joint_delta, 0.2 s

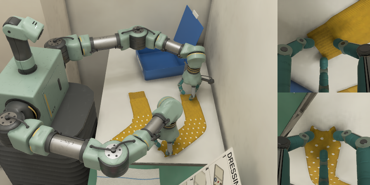R joints 88 13 -88 76 -128 111 97, 561 -36 27, 0 0 -100, -34 94 0, 42, tips 0 -29 146, 25 14 146, -25 14 146. L joints 92 29 -96 51 -119 105 -86, 647 295 26, 0 0 -100, 26 -97 0, 42, tips 0 29 147, 25 -14 147, -25 -14 147. Torso joints 245. Base. Camera 567 -754 1049, -12 70 -70, 99 16 0

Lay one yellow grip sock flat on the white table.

R493502499499497495505501t500500500i500500500m500500500 L494492499489499494500501t500500500i500500500m500500500 B500500500
